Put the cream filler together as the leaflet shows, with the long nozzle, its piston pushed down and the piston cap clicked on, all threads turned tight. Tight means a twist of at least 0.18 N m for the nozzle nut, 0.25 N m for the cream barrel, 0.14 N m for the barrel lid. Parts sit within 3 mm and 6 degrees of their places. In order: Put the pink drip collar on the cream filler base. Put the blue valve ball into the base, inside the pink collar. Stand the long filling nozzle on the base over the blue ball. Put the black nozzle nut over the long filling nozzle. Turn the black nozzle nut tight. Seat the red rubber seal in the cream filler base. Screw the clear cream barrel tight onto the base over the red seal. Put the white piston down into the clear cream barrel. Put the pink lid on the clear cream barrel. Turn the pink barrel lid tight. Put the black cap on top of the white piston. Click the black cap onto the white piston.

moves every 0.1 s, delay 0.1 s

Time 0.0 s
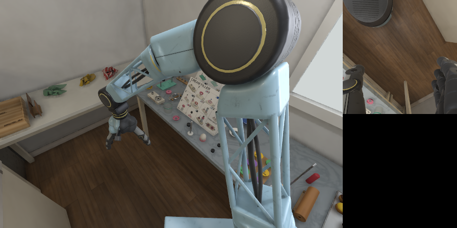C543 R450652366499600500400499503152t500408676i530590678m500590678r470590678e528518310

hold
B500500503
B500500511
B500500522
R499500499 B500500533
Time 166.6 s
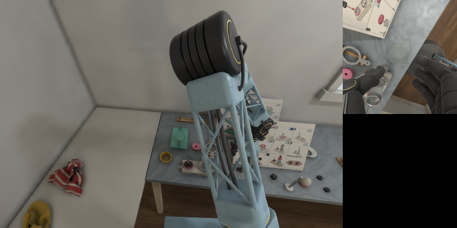C543 R596684358501600496541496409065t500454676i530542678m500543678r470542678e524530329

R549500489499469498500
R548500489499470498500e538496506
R546500489499470499500e538497504
R546500489499471499500e540496501
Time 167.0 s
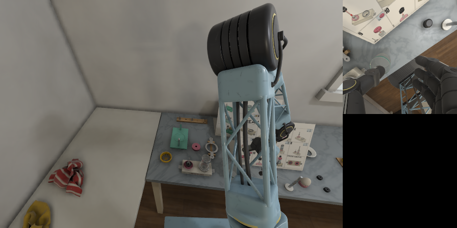C543 R617684354505600496577494436065t500454676i530542678m500543678r470542678e542528331

R546500489500471498500
R544500489500472498500
R542500490500473499500
R541499491500474499500
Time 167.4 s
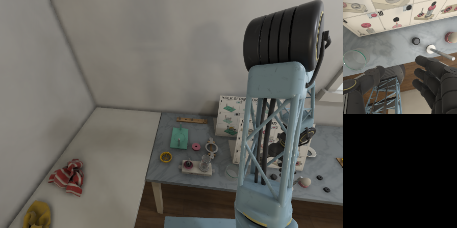C543 R634684350508600497594492468065t500455676i530542678m500543678r470542678e555526330

R540499490500474498500
R539500490501475498500
R538500491501475499500e533501492
R539500491501475499500
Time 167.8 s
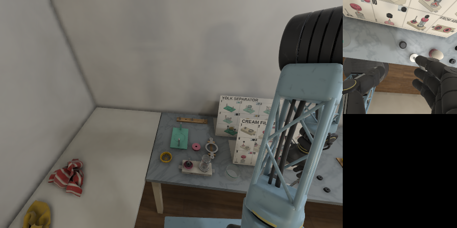C543 R653684345510599501599490510065t500455676i530542678m500543678r470542678e575526325

R537500492501476498500
R534499491501479498500
R528499493500483499500
R517500496500489500500
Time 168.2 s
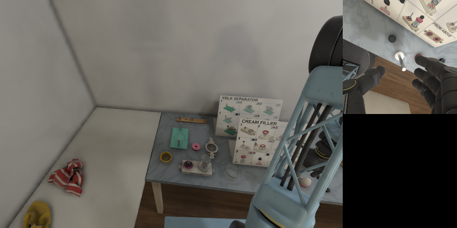C543 R667684342511599505591488540065t500455676i530542678m500543678r470542678e588526320

R507500498500495500500
R502500499
hold
hold
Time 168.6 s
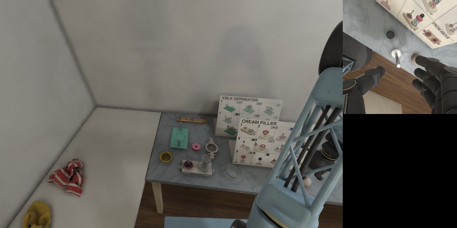C543 R669684341511599505589488544065t500455676i530542678m500543678r470542678e590526319

hold
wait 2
R499499500
hold
R499500500
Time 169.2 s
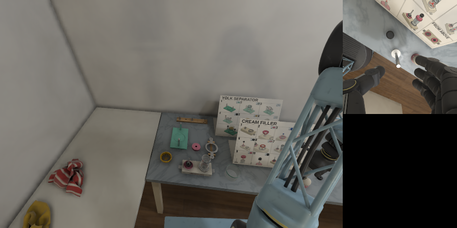C543 R669684341511599505589488544065t500455676i530542678m500543678r470542678e589526319

hold
hold
R501509500i500499500r500499500
R502519500t500504500i500496500m500496500r500496500
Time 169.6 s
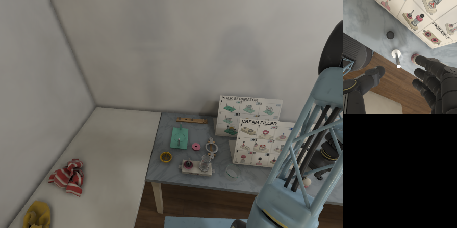C543 R669684341511599505589488544065t500455676i530542678m500543678r470542678e590527320

R502525500t500508500i500492500m500492500r500492500
R502523500t500511500i500490500m500490500r500490500
R500517499t500512500i500489500m500489500r500489500
R500512500t500510500i500495500m500495500r500495500
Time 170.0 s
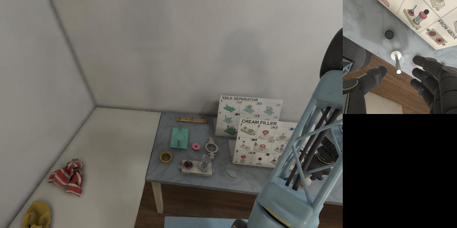C543 R670694341511599505589488544050t500462676i530534678m500535678r470534678e597532323

R500507500t500505500i500495500m500495500r500495500
Rt500501500i500499500m500499500r500499500
Rt500505498i500496499m500496499r500496499
R500500500t500502500i500499500m500498500r500499500
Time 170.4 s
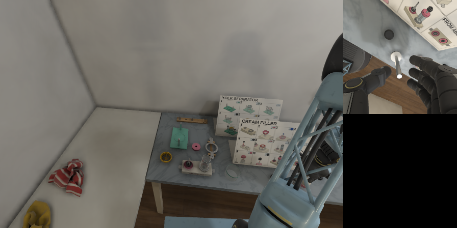C543 R670696341511599505589488544035t500470675i530528678m500529678r470528678e598532323

Rt500503500i500498500r500498500
Rt500507498i500496499m500497499r500496499
Rt500499500i500500501m500501500r500501500
R499500500t500498501m500500501r500501501
Rt500500502i500498501m500498501r500498501
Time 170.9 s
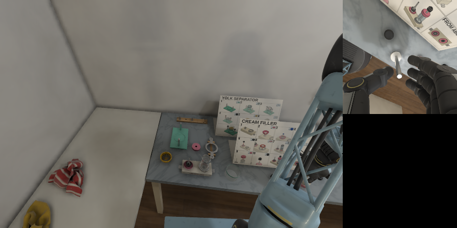C543 R670697341511599505589488544031t500473674i530526678m500527677r470526677e598532323

Rt500505501i500494500m500494500r500494500
Rt500509501i500490500m500491500r500490500
Rt500511500i500489500m500489500r500489500
Rt500505500i500494500m500490500r500495500
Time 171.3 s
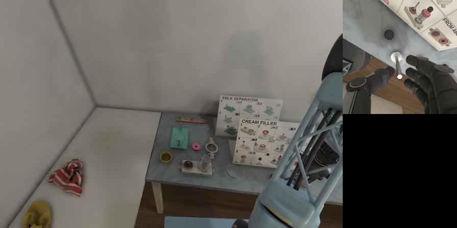C543 R670697341511599505589488544021t500477676i530520679m500522678r470520678e598532323

Rt500506500i500495500m500495500r500495500
Rt500502499i500498499m500500499r500499499
Rt500505498i500497499m500499499r500497499
Rt500508497i500496498m500496498r500496499
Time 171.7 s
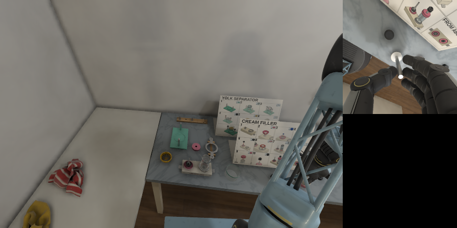C543 R670697341511599505589488544010t500483676i530514678m500516678r470514678e598532323

Rt500508497i500495498m500494498r500496499
R500498500
R500496500t500506498m500493498r500497499
R500492500
